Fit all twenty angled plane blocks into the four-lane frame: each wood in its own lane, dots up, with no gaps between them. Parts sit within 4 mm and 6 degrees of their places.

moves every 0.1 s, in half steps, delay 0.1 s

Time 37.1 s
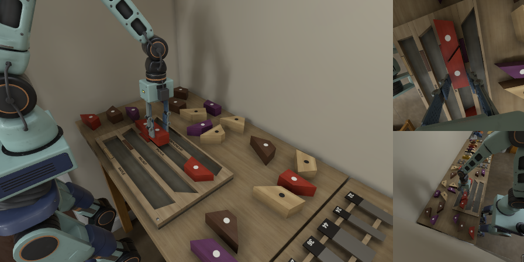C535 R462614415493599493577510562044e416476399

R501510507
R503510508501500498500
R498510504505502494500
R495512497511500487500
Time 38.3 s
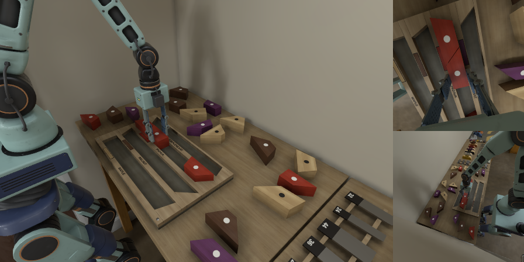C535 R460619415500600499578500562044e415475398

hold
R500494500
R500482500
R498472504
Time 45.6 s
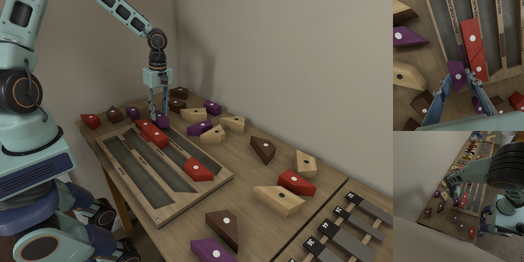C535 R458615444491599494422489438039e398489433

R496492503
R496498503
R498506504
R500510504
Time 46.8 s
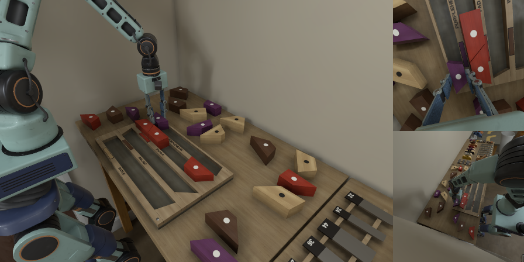C535 R456619445499600501422500438039e396486430

hold
R500500500
hold
hold
hold
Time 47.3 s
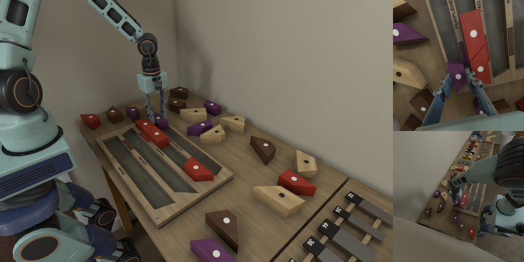C535 R456619445499600501422500437039e396486430

R500500500500500500510
R500500500500500500505
hold
R500490500
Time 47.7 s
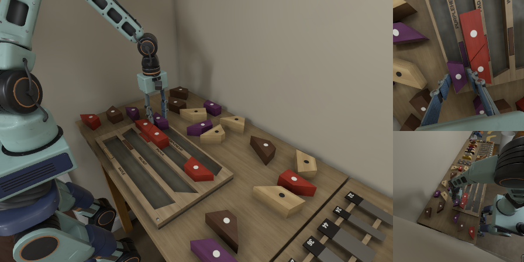C535 R456619445499600501422500437046e396486430

R500480500
R501472507500498500500
R503468517500496500522
R510478540500494500500
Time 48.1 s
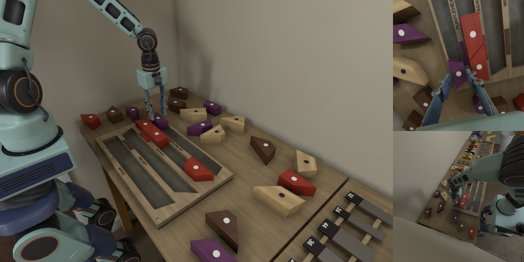C535 R456614446499600501423500437045e395485429

R518492569500490500500
R525500596500486500500
R529500616500484500500
R531500621500482500500
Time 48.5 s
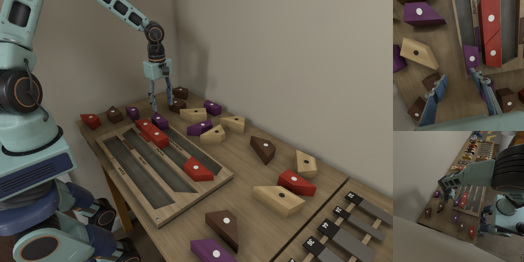C535 R460612460499600501427500432066e395489433

R530502623500480500500
R531502624503480499500
R532500627503482499500
R530500623503482499500e541582544
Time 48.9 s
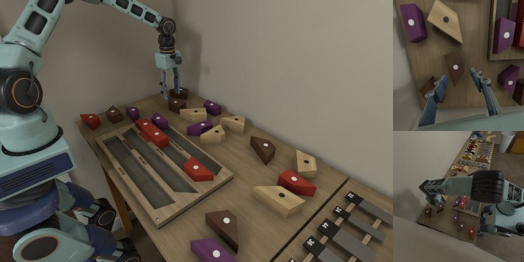C535 R466612486499600500438499422066e401502445

R530502619503482499500e548590539
R528508604504484500500
R522516579504490500500
R514518549503494499500
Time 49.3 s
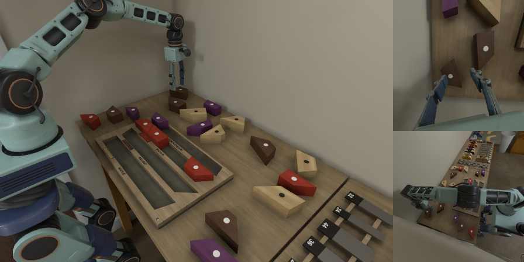C535 R472613511498600499448498414066e412522453

R507520523503496499500
R503512508
hold
R502500501
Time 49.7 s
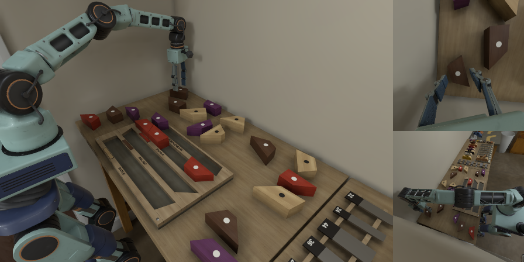C535 R474616518498600500451500413066e417531454

hold
hold
R503510499
R503522499
R503530499501500503500
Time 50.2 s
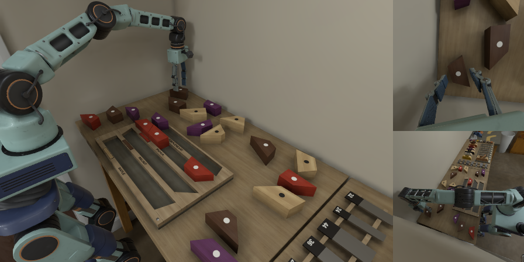C535 R474617518498600501451500413066e417531454

R500526500501500503474
R500516500
hold
hold
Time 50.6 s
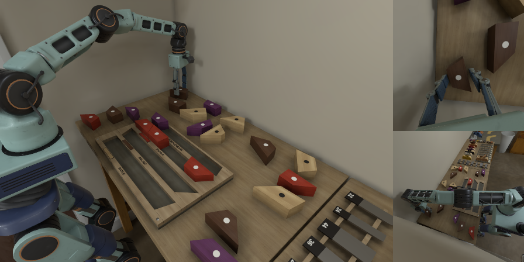C535 R475622518497600501451500413063e418533454

R500500500
hold
hold
R500488500
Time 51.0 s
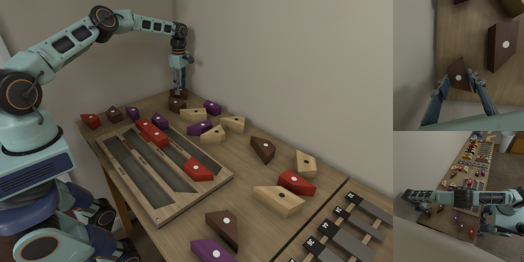C535 R475622518497600501451500413049e418534454

R499470497
R494448486500488500500
R488434470500474500500
R479436448499456502500
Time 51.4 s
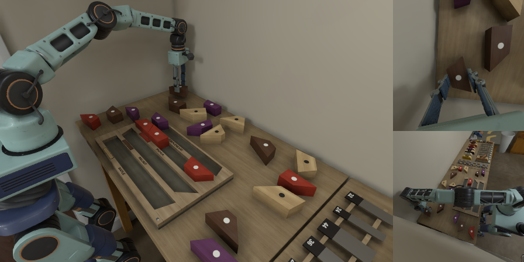C535 R474616517497600501454500411049e417529454

R469450425497440501500
R464470414496430503500e457410464
R461486406496426503500e464420459
R463498407498426504500e476428453
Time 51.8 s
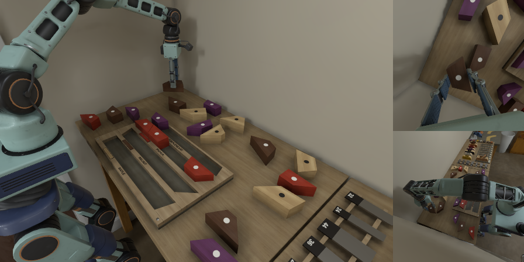C535 R468606502496600500495500400049e408508447

R461500406497422505500
R461498406497422505500
R464500405498422504500
R463500407500424504500
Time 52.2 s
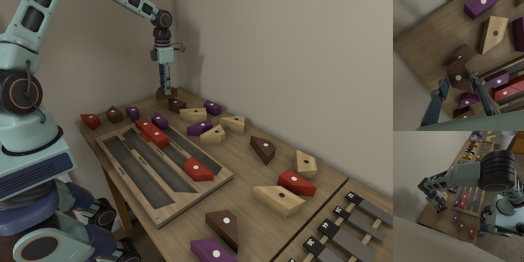C535 R459605482495600498550501414049e403492435

R463500407499424506500
R461500406499422506500
R462498408501424507500
R463498407501424507500
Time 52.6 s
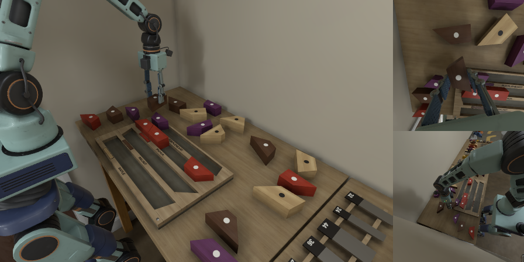C535 R451606461494600496590504456049e402481420

R463500407502424505500
R462500408502424505500
R461500406501422507500
R464502414501428507500
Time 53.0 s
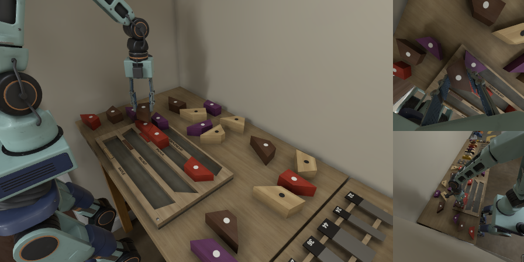C535 R442605440493600494599508512049e400473405

R468508424502436505500
R471522444502450505500
R478534472500470504500
R484540492499484502500
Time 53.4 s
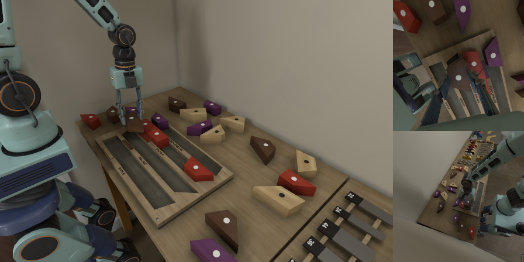C535 R435608424492599493582510556049e398469395

R490534502e511510532
R496520505e505508522
hold
hold
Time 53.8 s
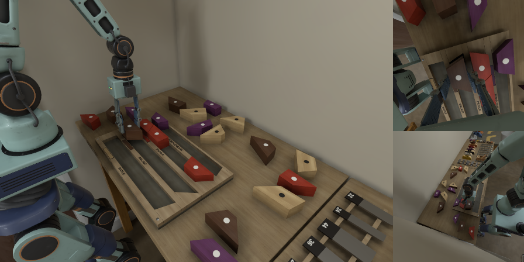C535 R433614423492599492578511562049e400471400

hold
R499498502500498500500
R499498506
R499502506498498499500
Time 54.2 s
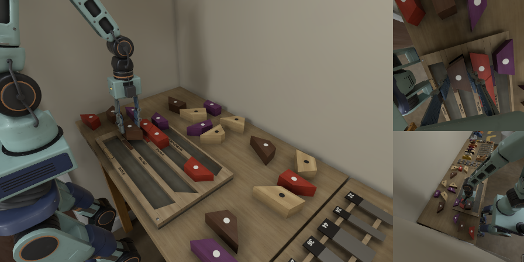C535 R433615424492599492578511562049e400471400

R498508504
R501512503
R503512504
R499510502505500494500
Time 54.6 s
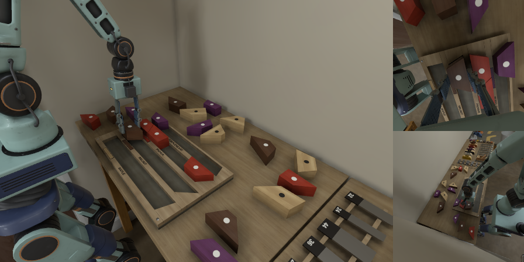C535 R433616425492599491577511563049e401472402

R494510499510500489500
R494510499511500490500
R496510500508500493500
R498508499
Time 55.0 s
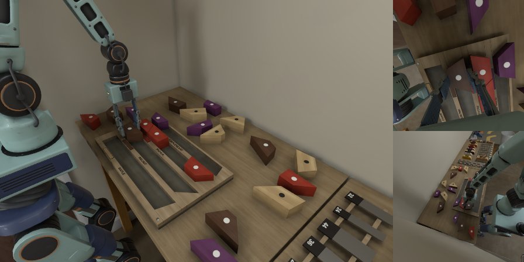C535 R432618424498600496577504563049e400471401

R498502499
hold
hold
hold
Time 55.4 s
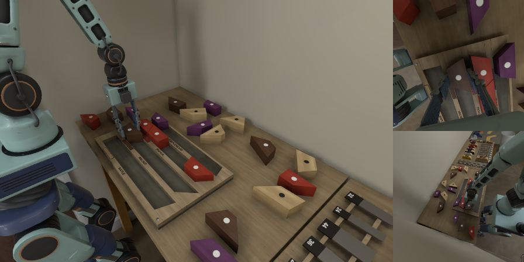C535 R432619424500600498578501563049e400471400

R500500500500500500510
R500500500500500500505
hold
R500500500
R500498500
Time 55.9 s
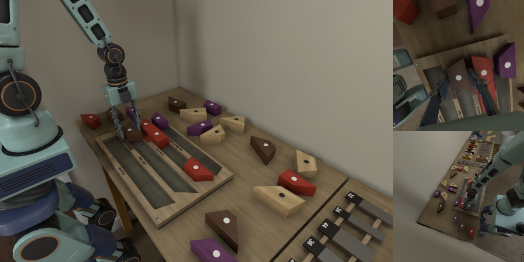C535 R431619424501600498578501563054e399471400

R500488500
R500474500500502500500
R506464501500506500500
R519464502500514500496
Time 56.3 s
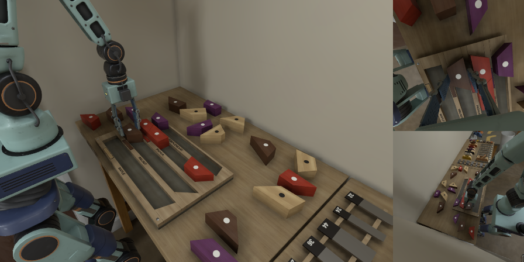C535 R431617424500600498578501563054e398470398

R546478506500532500500
R571492510499550502500
R593500514499566502500
R608500516500576500500
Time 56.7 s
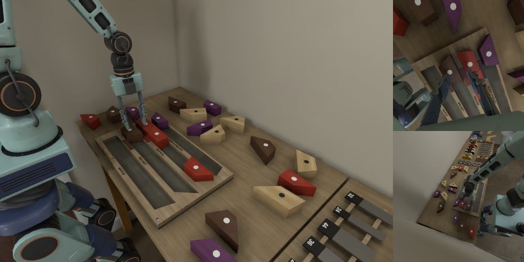C535 R441611426500600498590501543050e399470397

R616500518501582498500
R614502517501582498500e549538559
R612502516501582498500
R614500517499582497500
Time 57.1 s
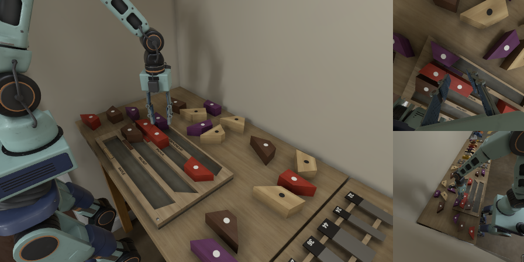C535 R465612430498600499599502484050e410477409

R612500516500580500500
R610502515501578498500
R591508513501564498500
R568516511501548498500
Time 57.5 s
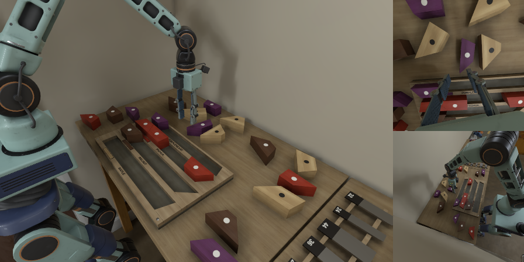C535 R490612433497600499571502430050e423489420

R539520506501530498500
R518518504501514498500
R504510502
hold
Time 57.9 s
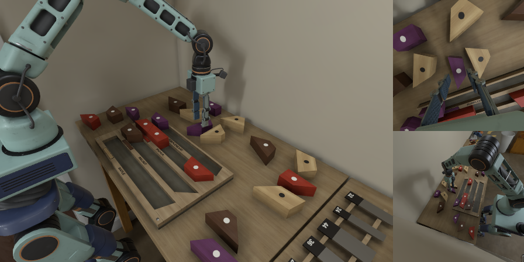C535 R500616435497600500552502414050e429497424

R500500500
hold
R500502500
R501512498499500497500
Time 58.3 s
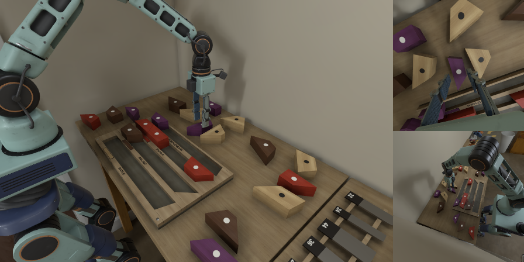C535 R500616435497600500552502414050e429497424

R502524496
R501528498
R501524498500500500480e504514511
R500514500
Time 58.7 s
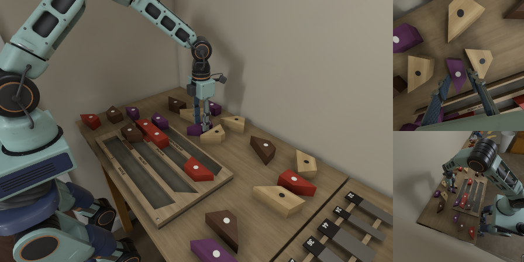C535 R500620435499600500552501414050e431499425

hold
hold
hold
hold
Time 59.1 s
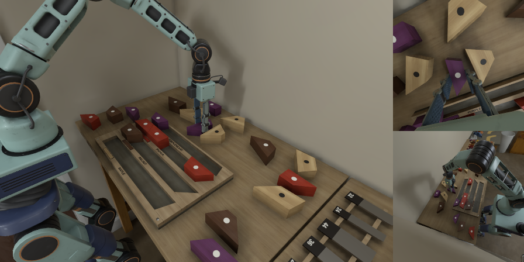C535 R500622435499600500552501414039e431500426

R500496500
R500484500500498500500
R498466499500496500500
R491446496500484500500
